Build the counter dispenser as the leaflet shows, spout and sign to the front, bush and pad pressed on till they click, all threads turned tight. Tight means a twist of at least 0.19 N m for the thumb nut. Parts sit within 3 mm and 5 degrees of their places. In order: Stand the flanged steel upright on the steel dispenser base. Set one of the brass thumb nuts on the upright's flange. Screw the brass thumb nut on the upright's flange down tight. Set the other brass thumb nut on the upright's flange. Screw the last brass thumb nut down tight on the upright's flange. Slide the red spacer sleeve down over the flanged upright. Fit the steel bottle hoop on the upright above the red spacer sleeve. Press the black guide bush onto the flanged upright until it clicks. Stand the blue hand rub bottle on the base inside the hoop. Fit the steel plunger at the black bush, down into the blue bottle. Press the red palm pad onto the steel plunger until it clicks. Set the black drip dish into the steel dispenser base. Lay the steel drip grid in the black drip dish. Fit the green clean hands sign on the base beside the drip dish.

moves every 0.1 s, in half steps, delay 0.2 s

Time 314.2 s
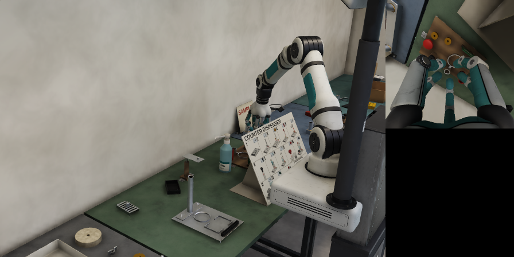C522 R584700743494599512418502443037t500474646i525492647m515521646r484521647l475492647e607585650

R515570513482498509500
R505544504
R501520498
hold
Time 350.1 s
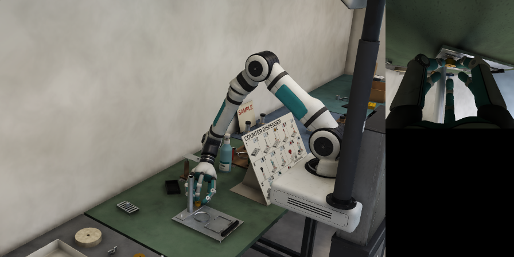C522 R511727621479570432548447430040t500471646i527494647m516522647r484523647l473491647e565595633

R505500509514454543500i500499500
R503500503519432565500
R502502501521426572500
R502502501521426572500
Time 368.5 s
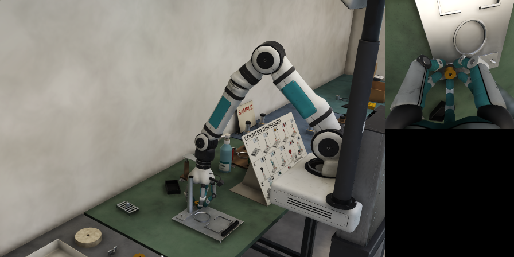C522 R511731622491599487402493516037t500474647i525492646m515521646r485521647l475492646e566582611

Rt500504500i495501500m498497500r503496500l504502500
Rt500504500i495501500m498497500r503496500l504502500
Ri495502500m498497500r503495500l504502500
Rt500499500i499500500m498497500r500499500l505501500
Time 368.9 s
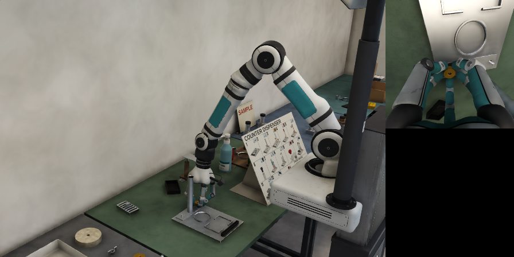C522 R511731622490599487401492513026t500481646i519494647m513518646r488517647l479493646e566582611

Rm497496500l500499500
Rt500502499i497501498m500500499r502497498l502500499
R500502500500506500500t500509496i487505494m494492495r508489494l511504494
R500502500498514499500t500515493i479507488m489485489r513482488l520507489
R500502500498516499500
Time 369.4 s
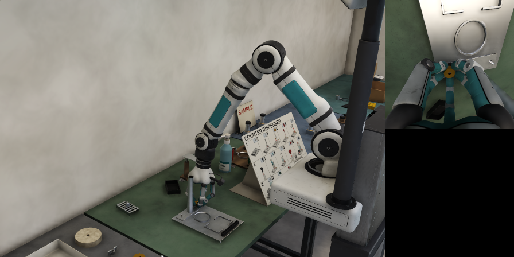C522 R511731623490599487401492513023t500480647i518494647m511515647r489516647l481493647e566582611

R500500500498516499500
R501500498498516499500t500514492i479509486m488485489r511481487l520506488
R501500498498516499500t500516491i477510484m486484487r512478485l522506486
R500500500498516499500t500518489i475511482m484482485r513476482l524506484
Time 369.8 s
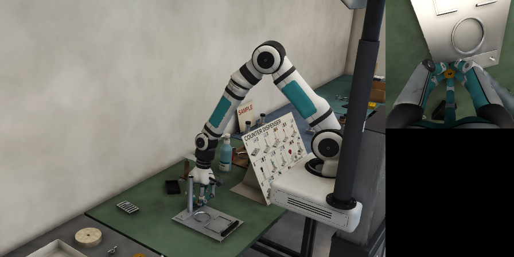C522 R511731623490599487403494523019t500483646i516493647m511514646r491515647l483495646e566582611

R500500500497518497500l524505484
R500500500497518497500m484483486r511475483l524504485
R500500500498518499500l524503485
R501500498498516499500i476512482m482485485l524502485
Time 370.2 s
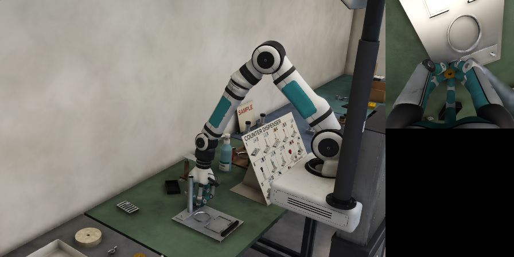C522 R511731623491599487406496535019t500483646i516494647m512513646r493516646l483496646e566582612

R501500498497516500500i476513483m482485486r509474483l525501485
hold
Ri478515484m481487487r508473483l526499485
R502500501500502500500
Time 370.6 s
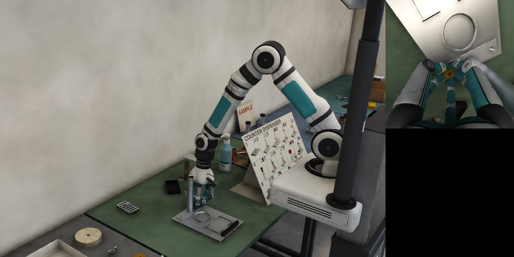C522 R511731622490599487411497546018t500483646i514492646m512512645r493516646l482497646e566582611

Ri478516483r507472482l527498484
hold
Ri478516483r506471483l527497485
Rm480488486
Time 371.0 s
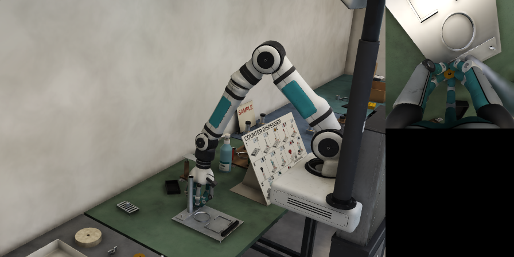C522 R511731622490599487412497547018t500483646i515493646m512512645r493516646l482497646e566582611

hold
R502500501
hold
hold
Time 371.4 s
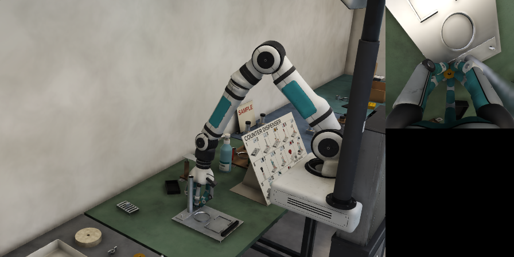C522 R511731622490599487412497547018t500483646i515495646m511513645r492515647l482495646e566582611

Rt500509495i488507493m491493494r506486492l514501493
Rt500501500i500499500m500499500r501500500l500501500
Rt500499500m500501500r500501500l499500500
Ri500500499m500501500r499500500
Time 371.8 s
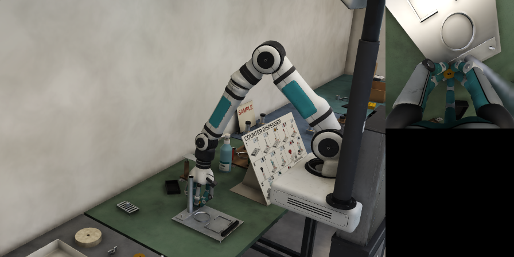C522 R511731622490599487412497547019t500482646i516496647m511513645r492516647l482495647e566582611

Rt500500499i500501499m499501499r499500499
R502500501t500500499i501501499m500501499l500499499
Rt500496499i504499499m502504499r496503499l496498499
R502500501t500492499i509497499m504508500r493506499l493496499
Rt500493500i508497500m503507501r494505500l494497500
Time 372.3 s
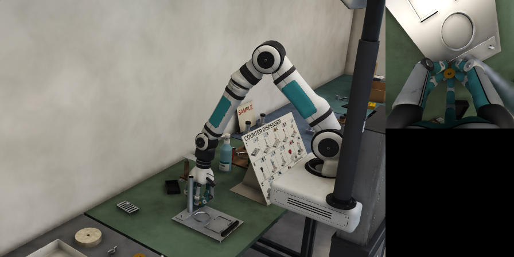C522 R511731623490599487412497547024t500480646i518494647m512515645r491517647l480495647e566582612

Rt500497501i505498501m502504502r496502501l497499501
Ri501499501
hold
Ri499500500
hold
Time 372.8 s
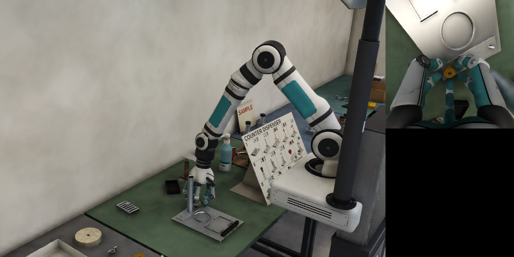C522 R511731623490599487412497547038t500473647i526491647m516522647r484522647l474492647e566582612

hold
R503500500503460505500t500504500i497501500m497497500r503497500l504501500
R503500500508426509500t500505500i495502500m496495500r503496500l505501500
R502502501506444508500t500506500i495502500r504495500l505501500
Rt500506500i495502500m496495500r503495500l506502500
R502500501500496500500t500505500i495502500m496495500r504495500l505502500
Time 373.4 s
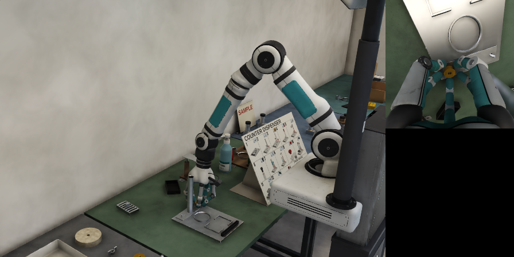C522 R511731623490599487403493522032t500476647i523492647m514519647r486520647l477493647e566582612

Ri495502500m496495500r504495500l506502500
R500500500t500500499i494502499m499498499r504495499l501500499
Rt500506497i493502496m495493495r504494496l507502496
Rt500514493i484505490m489485489r510487490l517506490
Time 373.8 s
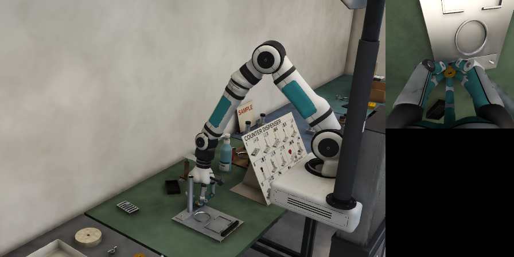C522 R511731623490599487401492512022t500481648i519494648m511515648r489515648l482494648e566582612

R503502500500502500500t500520489i476508483m485478483r515480483l526509483
R503500500498508499500t500521488i475509482m484477482r516479482l527508482
R503500500498514499500t500520488l526507483
R500500500498516499500r515478482l526506483
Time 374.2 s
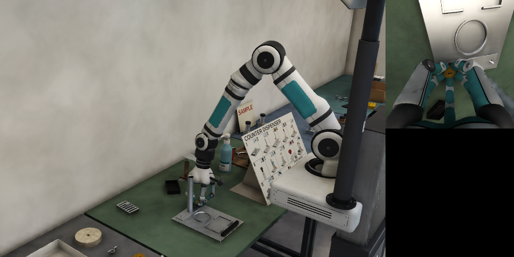C522 R511731623490599487401492514018t500482647i517494646m509514647r490514647l483496646e566582612

R500498500498516499500l525505483
R501498498498516499500
R501500498498516499500
R502500501497516497500
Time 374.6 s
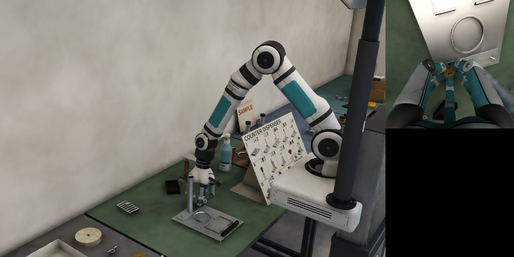C522 R511731623490599487403494525018t500482647i517494646m509514647r491513646l483496646e566582612

R502498501497516497500
R501498498498516499500i476510483r514478483l526504484
R501498498498516499500
R501498498498516499500
